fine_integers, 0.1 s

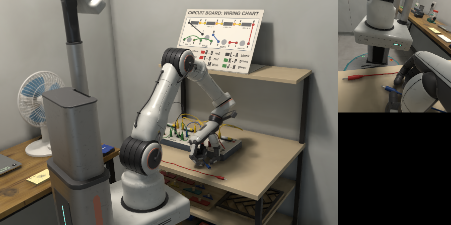R 436 75 757, -12 -33 -93, -94 34 0, 8, tips 24 46 155, 25 88 157, 9 61 105, -14 57 94, -30 56 85. Camera -537 -967 1519, 56 75 -34, 79 -61 -5
43553,7513,75670,16303,-23107,2966,785,2435,4555,15494,2479,8794,15690,904,6146,10488,-1410,5748,9357,-2995,5565,8514

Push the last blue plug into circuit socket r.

43549,7467,74691,16305,-23095,2990,769,2430,4564,15493,2418,8784,15707,894,6136,10568,-1417,5754,9377,-2984,5540,8486
